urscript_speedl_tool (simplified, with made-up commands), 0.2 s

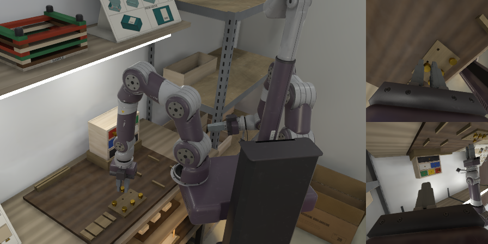R 190 831 1364, -97 26 5, -6 -1 -100, 0. L -159 966 1086, -3 100 2, 99 4 -13, 19. Base. Camera 1042, 4 51 86, 100 -8 0

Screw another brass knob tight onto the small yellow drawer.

right: speedl(in_tool([0.000, 0.000, 0.000, 0.00, 0.00, 0.00]), a=5)
right: rq_move(254)
left: speedl(in_tool([0.088, -0.017, -0.042, 0.58, 0.26, -0.12]), a=5)
left: rq_move(255)
set_base([0.000, 0.000, 0.00])
